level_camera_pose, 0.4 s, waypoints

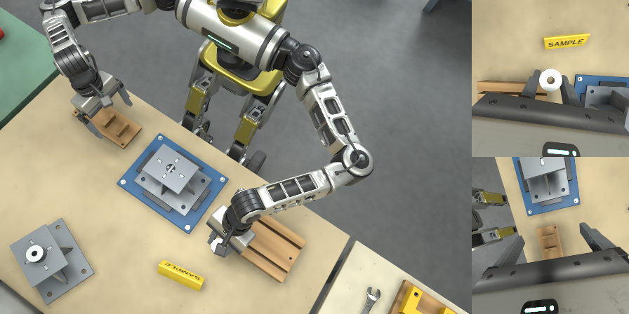R -250 931 474, 25 95 -17, -55 0 -84, 110. L 43 996 146, -25 92 -29, -74 0 67, 40. Base. Camera 1981, 8 93 37, 100 -9 0
R437733368525595483445500416110 L511749286475592471426500567040 B500500500

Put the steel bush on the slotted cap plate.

L499736304472593474431500573000
